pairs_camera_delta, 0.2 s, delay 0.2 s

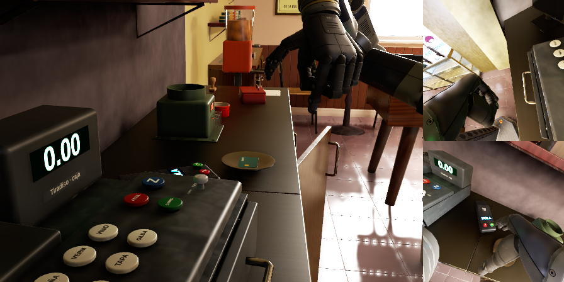R 205 -164 1105, -10 99 5, -97 -11 20, 96, tips 15 -12 123, 21 106 124, 4 106 125, -13 107 122, -28 104 102. L 159 -58 680, -11 93 35, -26 -37 89, 0, tips 24 -45 83, 17 -51 126, 6 -44 79, -10 -40 67, -23 -39 62. Camera 489, 0 -95 -30

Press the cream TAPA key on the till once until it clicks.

R: position x=+0 y=+0 z=+0 rotation rx=+0.0 ry=+0.0 rz=+0.0 | L: position x=-14 y=+5 z=-7 rotation rx=-1.5 ry=+2.3 rz=+2.4 thumb thumb_x=-2 thumb_y=+1 thumb_z=-3 index index_x=+0 index_y=+4 index_z=-1 middle middle_x=+0 middle_y=+0 middle_z=-4 ring ring_x=+0 ring_y=+0 ring_z=-1 little little_x=+1 little_y=+0 little_z=-2
